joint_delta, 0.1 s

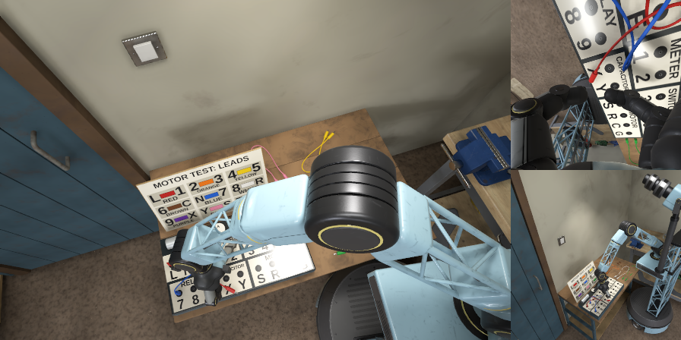R joints -63 48 12 97 -2 43 87, 229 643 146, -17 -9 -98, 96 -25 -15, 22, tips 0 -24 158, 30 124 157, 0 22 160, -30 125 157. Torso joints 523. Camera 108 483 1172, 42 0 -91, -14 -99 -6

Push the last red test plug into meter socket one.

R418516435486494549645499t500500500i500500500m500500500r500501500
